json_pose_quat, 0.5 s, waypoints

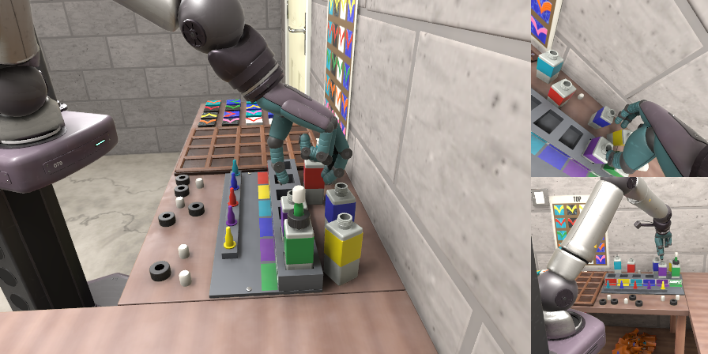R 685 -61 128, 4 -10 -99, 92 40 0, 48, tips 15 15 124, 24 78 125, 6 78 125, -10 41 62, -22 40 56. Base. Camera 797 -510 370, -32 82 -47, 94 34 -4
{"arm": {"position": [0.685, -0.061, 0.128], "rotation": [0.047, 0.546, 0.836, -0.032], "gripper": 0.048, "thumb": [0.015, 0.015, 0.124], "index": [0.024, 0.078, 0.125], "middle": [0.006, 0.078, 0.125], "ring": [-0.010, 0.041, 0.062], "little": [-0.022, 0.040, 0.056]}, "base": [0.000, 0.000, 0.000]}

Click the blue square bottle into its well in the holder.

{"arm": {"position": [0.732, -0.021, 0.112], "rotation": [0.000, 0.502, 0.865, -0.003], "gripper": 0.046, "thumb": [0.015, 0.016, 0.124], "index": [0.024, 0.077, 0.125], "ring": [-0.010, 0.041, 0.064], "little": [-0.021, 0.040, 0.059]}}
